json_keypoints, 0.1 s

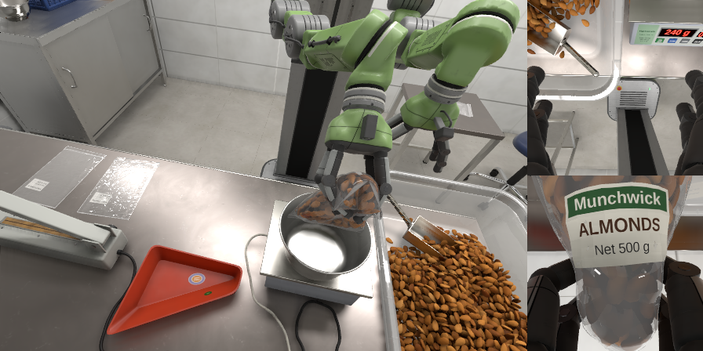R 838 27 331, 73 3 -68, -4 100 0, 3, tips 18 -9 145, 18 10 145, -18 14 147, -18 -2 143. L 612 173 273, 0 0 -100, 0 -100 0, 126, tips 18 74 147, 18 -74 147, -18 -74 147, -18 74 147. Camera 1091 -74 653, -67 -8 -74, -19 98 7
{"right": {"points": [750.2, 23.9, 412.9, 838.7, 15.7, 331.5, 837.7, 39.0, 331.4], "thumb": [18.1, -9.1, 144.7], "index": [18.4, 10.1, 144.7], "middle": [-18.4, 14.0, 147.3], "ring": [-18.4, -2.2, 142.6]}, "left": {"points": [612.7, 172.9, 393.1, 612.4, 99.8, 273.1, 612.4, 245.9, 273.0], "thumb": [18.4, 74.0, 146.6], "index": [18.4, -74.1, 146.5], "middle": [-18.4, -74.1, 146.5], "ring": [-18.4, 74.1, 146.5]}}

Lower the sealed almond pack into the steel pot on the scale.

{"right": {"points": [752.5, 23.5, 380.7, 837.9, 17.2, 296.0, 837.1, 37.2, 296.1], "thumb": [18.3, 1.4, 140.1], "index": [18.4, -8.7, 135.7], "middle": [-18.4, -10.6, 135.1], "ring": [-18.4, 13.2, 135.2]}, "left": {"points": [612.5, 172.9, 393.2, 612.3, 99.9, 273.2, 612.4, 246.0, 273.3]}}
